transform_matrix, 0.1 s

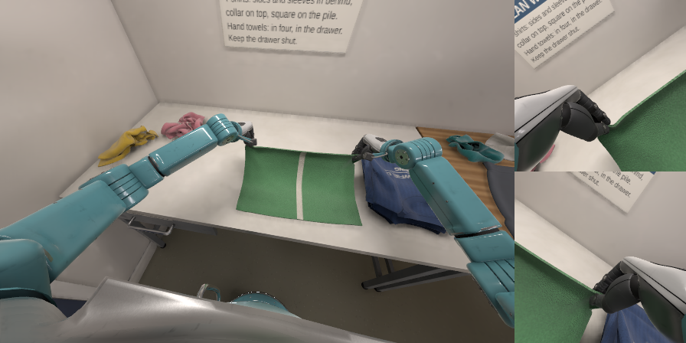R 644 -267 944, 23 17 -96, 97 -1 23, 0, tips 16 38 124, 22 49 125, 4 49 126. L 648 131 942, 22 -18 -96, -97 1 -23, 0, tips 12 -40 124, 22 -49 125, 5 -49 125. Base. Head 10 50. Camera 131 13 1397, 63 11 -77, 18 -98 0
right matrix: -0.035 0.973 0.230 0.644 0.985 -0.005 0.172 -0.267 0.169 0.233 -0.958 0.944; gripper: 0.000; thumb: 0.016 0.038 0.124; index: 0.022 0.049 0.125; middle: 0.004 0.049 0.126
left matrix: -0.054 -0.974 0.219 0.648 -0.984 0.015 -0.176 0.131 0.169 -0.225 -0.960 0.942; gripper: 0.000; thumb: 0.012 -0.040 0.124; index: 0.022 -0.049 0.125; middle: 0.005 -0.049 0.125
base: 0.000 0.000 0.000
head: 0.176 0.873

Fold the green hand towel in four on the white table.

right matrix: -0.040 0.966 0.256 0.665 0.986 -0.004 0.169 -0.268 0.164 0.259 -0.952 0.928; thumb: 0.020 0.075 0.104; index: 0.017 0.023 0.111; middle: 0.005 0.035 0.118
left matrix: -0.059 -0.966 0.252 0.669 -0.985 0.016 -0.170 0.131 0.161 -0.258 -0.953 0.926; thumb: 0.020 -0.076 0.104; index: 0.018 -0.025 0.112; middle: 0.005 -0.038 0.118
